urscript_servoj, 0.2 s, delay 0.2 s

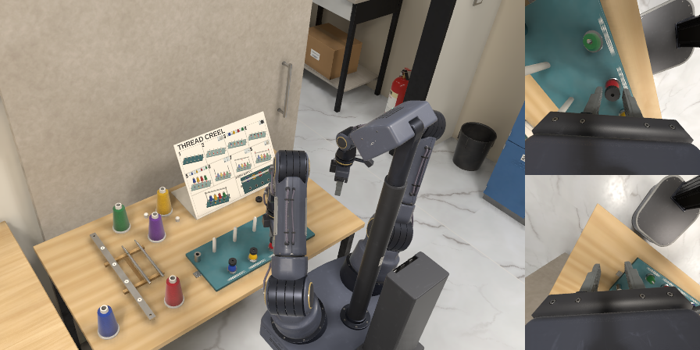R joints 27 15 14 112 -30 52 -35, 386 -332 181, 0 0 -100, -65 76 0, 44. L joints -48 59 -19 99 0 36 99, 403 -48 66, 0 0 -100, -89 45 0, 37. Torso joints 574. Base. Camera -525 847 1436, 58 -51 -64, -62 -78 7
servoj([0.4789, 0.2699, 0.2513, 1.9573, -0.5275, 0.9070, -0.6152]) # right
rq_move(154) # right
servoj([-0.8354, 1.0267, -0.3294, 1.7282, -0.0011, 0.6228, 1.7314]) # left
rq_move(170) # left
set_torso([0.574])
set_base([0.000, 0.000, 0.0000])

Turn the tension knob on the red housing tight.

servoj([-0.8340, 1.0283, -0.3277, 1.7272, -0.0033, 0.6234, 1.7271]) # left
rq_move(228) # left
